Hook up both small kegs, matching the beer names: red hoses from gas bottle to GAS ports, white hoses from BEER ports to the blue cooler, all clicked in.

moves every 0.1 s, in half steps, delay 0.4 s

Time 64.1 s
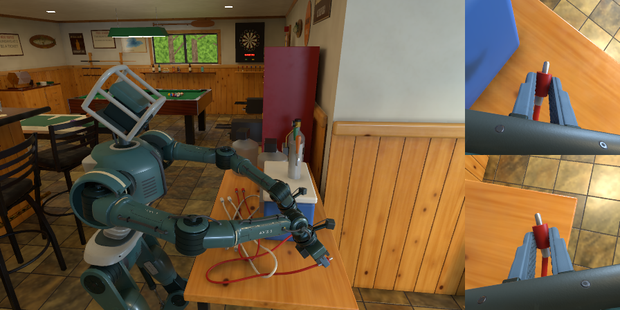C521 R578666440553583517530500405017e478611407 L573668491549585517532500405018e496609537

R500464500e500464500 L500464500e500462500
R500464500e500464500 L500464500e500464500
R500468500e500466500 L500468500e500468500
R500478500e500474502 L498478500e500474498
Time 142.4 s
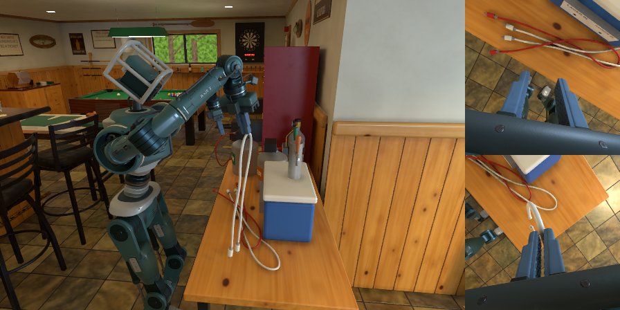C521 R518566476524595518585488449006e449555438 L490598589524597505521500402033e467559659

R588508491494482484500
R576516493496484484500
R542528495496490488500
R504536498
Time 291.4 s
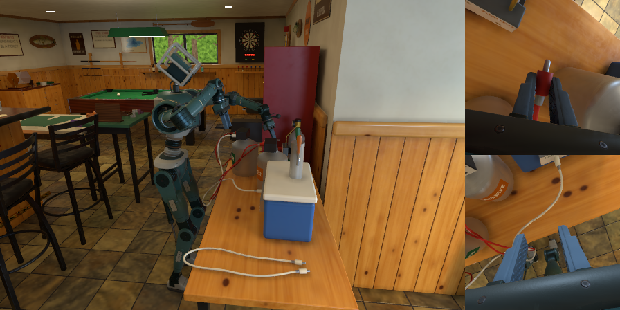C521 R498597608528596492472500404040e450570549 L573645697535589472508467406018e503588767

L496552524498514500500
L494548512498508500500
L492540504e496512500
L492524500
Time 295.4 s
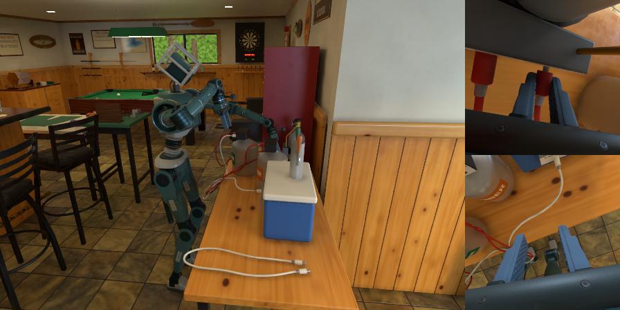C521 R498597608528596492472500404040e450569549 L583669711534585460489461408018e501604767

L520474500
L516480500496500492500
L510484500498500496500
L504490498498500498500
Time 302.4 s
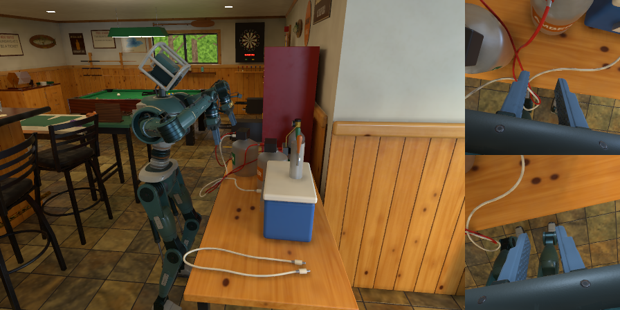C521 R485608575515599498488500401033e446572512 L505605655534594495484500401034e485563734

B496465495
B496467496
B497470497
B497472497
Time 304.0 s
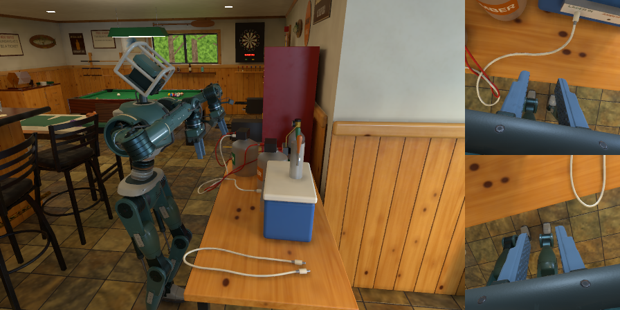C521 R471608532515599498485500401033e429572469 L494605611534594494480500402034e476563689

B509479499
B511476499
B512474500
L500500498 B513471500
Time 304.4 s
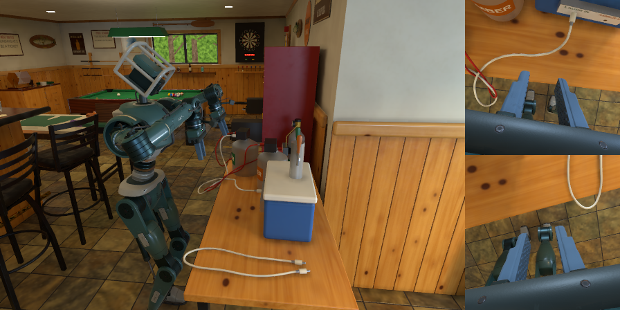C521 R472608528515599497485500401033e430572466 L495605607534594493480500402034e477563686

B514468500
B515466499
B516464499
B517462499
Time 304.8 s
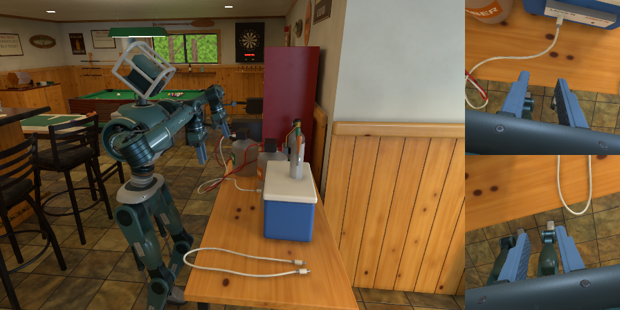C521 R475608517515599497485500401033e432572455 L498605596534594493480500402034e479563676

B517461500
B518461500
B518461500
B518461499
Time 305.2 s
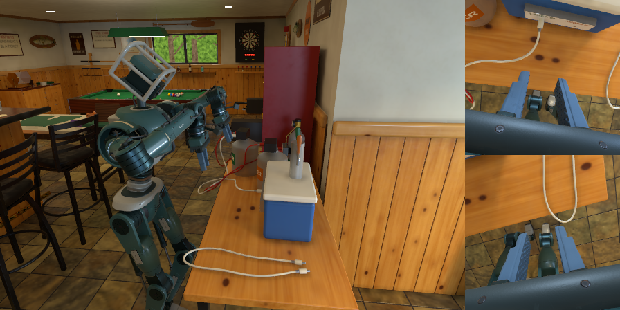C521 R478608503515599497485500401033e435572440 L501605582534594493480500402034e483563660

B517461499
B517462499
B516463500
B515465500
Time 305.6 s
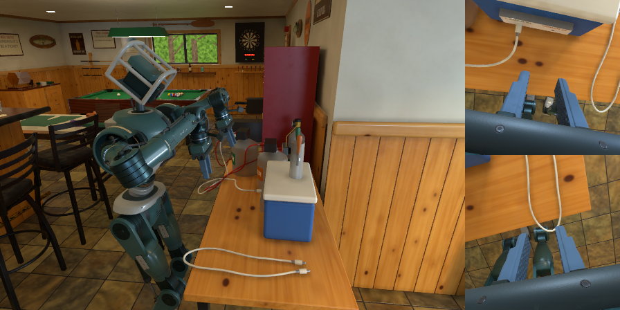C521 R482608483515599497485500401033e439572422 L505605562534594493480500402034e487563642

B515467500
B514469499
B513472499
B511475500
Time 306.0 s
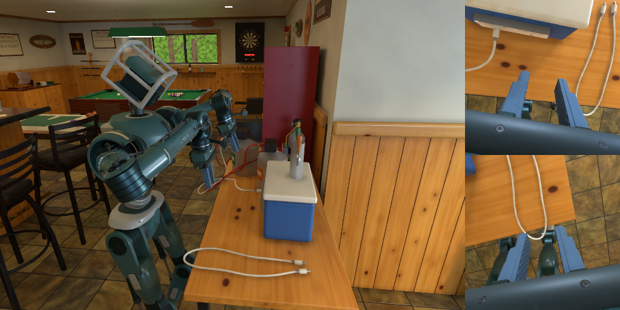C521 R486608466515599497484500401033e443572405 L509605545534594493480500402034e491563625

B510478500
B508481500
B506485500
B504489500
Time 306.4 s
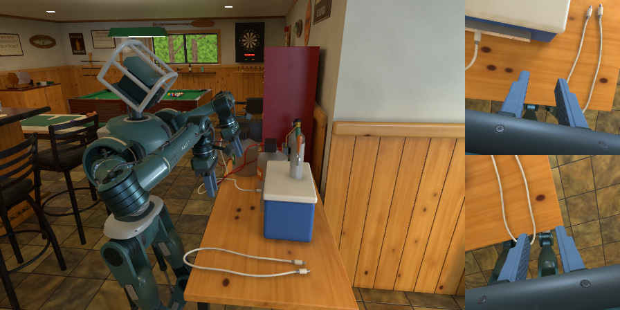C521 R489608452515599498484500401033e446572390 L512605531534594493480500402034e494563610

B503493500
hold
hold
hold
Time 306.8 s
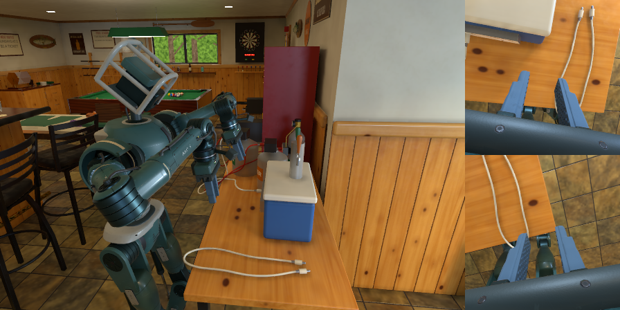C521 R490608444515599498484500401033e447572382 L513605523534594493480501402034e496563602

hold
hold
hold
hold
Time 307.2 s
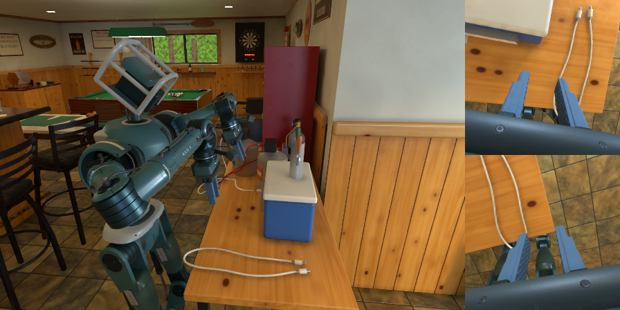C521 R490608443515599497484500401033e448572380 L514605522534594493480500402034e496563600

R535538511499498494500 L508512499500500498500
R568576522499494490500 L518524498500500496500
R585594527499492488500 L524532498500500496500
R587594527499492486500 L524530498498502496500
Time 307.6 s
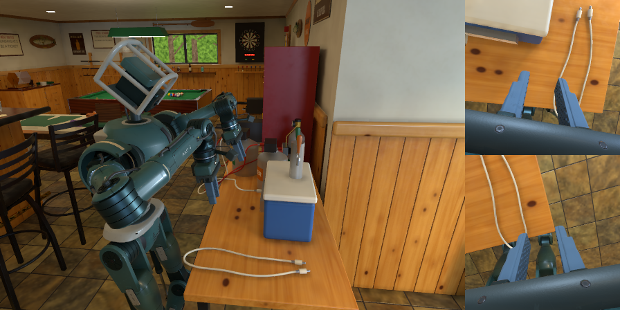C521 R490608443515599497484500401033e448572380 L514605522534594493480500402034e496563600

R585594527499494484500 L520528498498502494500
R585592527499494484500e541542529 L520528498498500494500
R585592527499492484500e539540533 L522530498499500494500e502508502
R585592527501492484500e537544537 L522530496e504512502
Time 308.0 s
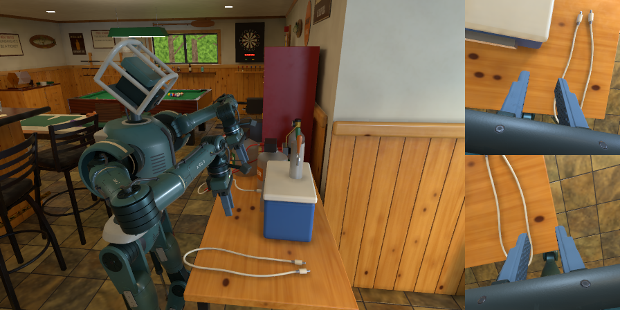C521 R502621446520598497488500401033e454578383 L517609521536593493480501402034e497565600

R585594529501492484500e535548539 L522528496500500496500
R587594529501492484500 L522528498498500494500
R587592529501494486500 L522528498498502494500
R585592527501494486500 L522528498498502494500
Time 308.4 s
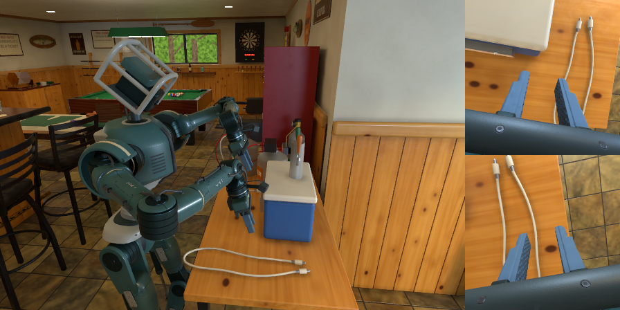C521 R521643452531595497493499400033e463587389 L522616521540591492479500402034e498568600

R585592527501492484500 L522528498
R585594527501492484500e527550564 L522530498500500496500
R585592527501494484500 L520530498499500494500
R578584525501494486500 L520526498499500494500
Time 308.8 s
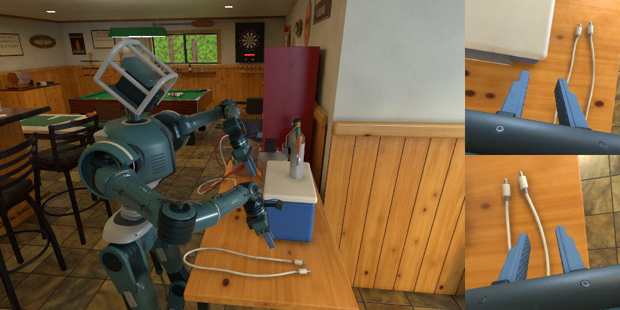C521 R539662458540592499498500400033e471597399 L527622520543590490478500402034e498572600

R548554516499496490500 L512516499
R519520506499498494500
hold
hold
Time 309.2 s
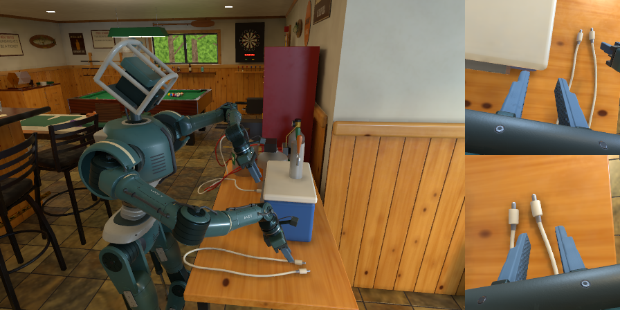C521 R556682464549587502503500400033e477608412 L531628520546588490478500402034e499575600

hold
hold
L500500500
hold
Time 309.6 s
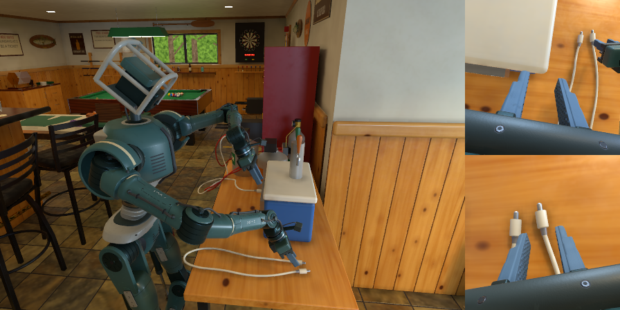C521 R560687465552585502505500400033e478613419 L532629520547588490478501402034e500576600

hold
R518536502500502504500 L500500502
R534568503501504508500
R531566505
R520542504498502504500
R512524501
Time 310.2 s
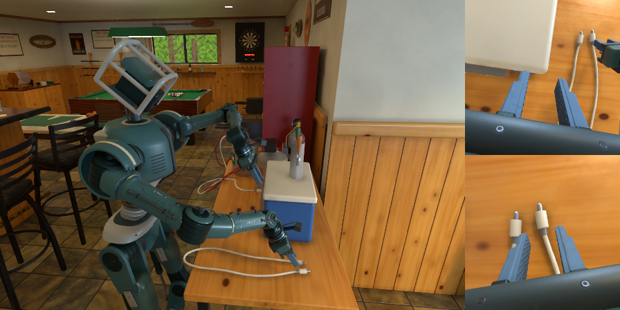C521 R561687465552585502505500400033e478613419 L532629520547588490478500402034e500576600

R506514501
hold
R500502502500500500467
hold
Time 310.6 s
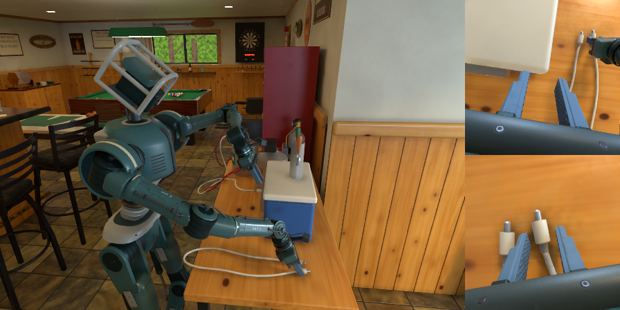C521 R567699466548588501503500400033e480619433 L532629520547588490478500402034e500576600

hold
hold
hold
hold
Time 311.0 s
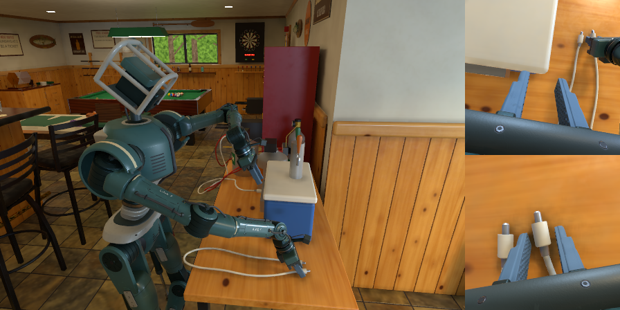C521 R567700466548588501503500400027e480620436 L532629520547588490478500402034e500576600

R500494500
R494470499
R488442497500496500500e505464445 L503504492
R489420489500482502500e504450429 L521520458501498508500
R495408482500468504500e500446430 L539538420503496516500
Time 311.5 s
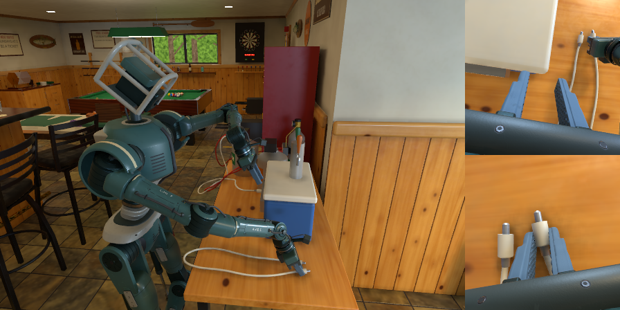C521 R567700466548588501503500400017e480620436 L532629520547588490478500402034e500576600

R500402472500456504500 L548550400504494520500
R499402468500446504500 L548556400504494518500
R495422460500442502500 L543572412501496510500e529536395
R488456455500442498500 L540586424500498504500e519542412
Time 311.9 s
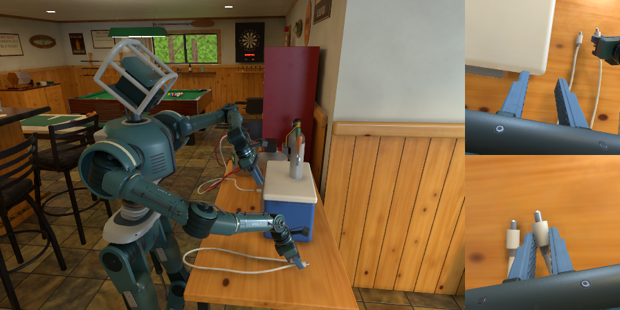C521 R565690465548588503508499400017e480613426 L534631517545589490479500402034e502577596

R480514448502450496500 L537600439498500496500
R473564444504458496500 L534608449497500492500
R469590446505466494500 L531616461497500488500
R472590452505474494500 L527618466497502484500e492564449
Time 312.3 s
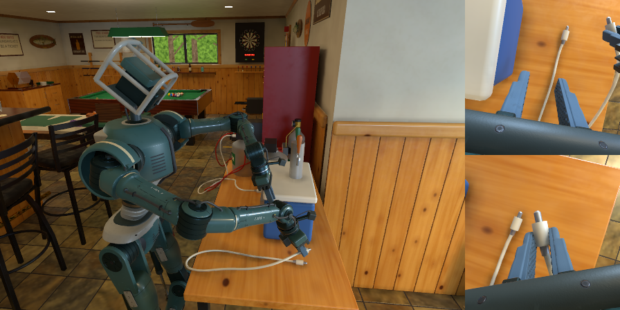C521 R565671458542589519542500409017e478604412 L544643496534594494483500402034e511582573

R481558469502486496500 L526618470496502482500e486564451
R493520491500494498500 L524608472497502484500e482564449
L513570483497502490500
L505526494
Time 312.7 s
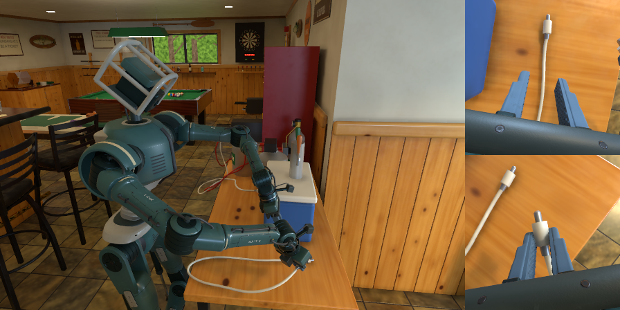C521 R559680447536587534569500427017e471612405 L551666485537592494483500401034e511595558

hold
L500500502500500498500
hold
hold
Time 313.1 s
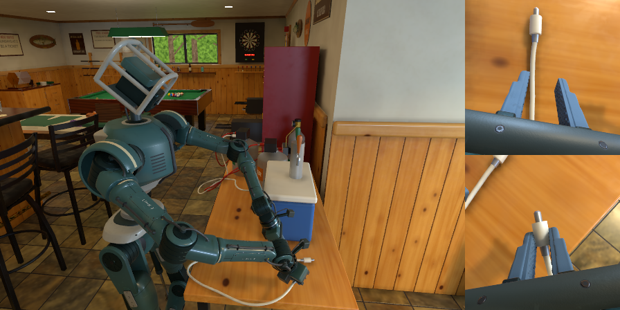C521 R557688444535586538573500432017e469616405 L555687479546588492482500402034e508607549

hold
L500500500
hold
hold
